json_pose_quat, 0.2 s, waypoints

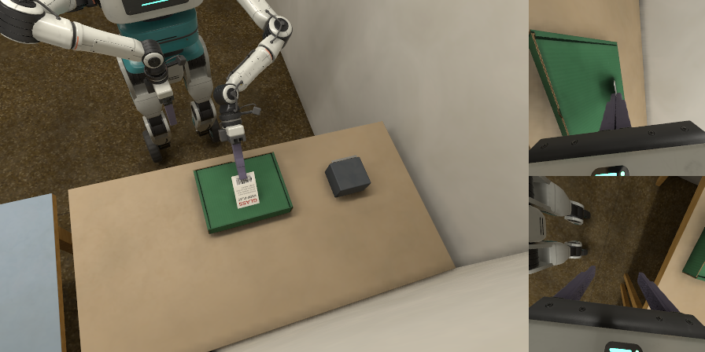R 359 -80 949, 5 0 -100, 100 1 5, 100. L 703 58 977, 78 -10 -62, 61 -8 79, 0. Base. Camera 1084 -145 1959, -33 25 -91, 42 90 10
{"right": {"position": [0.359, -0.080, 0.949], "rotation": [0.018, 0.703, 0.711, 0.018], "gripper": 0.100}, "left": {"position": [0.703, 0.058, 0.977], "rotation": [0.329, 0.677, 0.592, 0.289], "gripper": 0.000}, "base": [0.000, 0.000, 0.000]}

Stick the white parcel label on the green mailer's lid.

{"right": {"position": [0.359, -0.081, 0.949]}, "left": {"position": [0.695, 0.060, 0.962], "rotation": [0.329, 0.676, 0.592, 0.290]}}
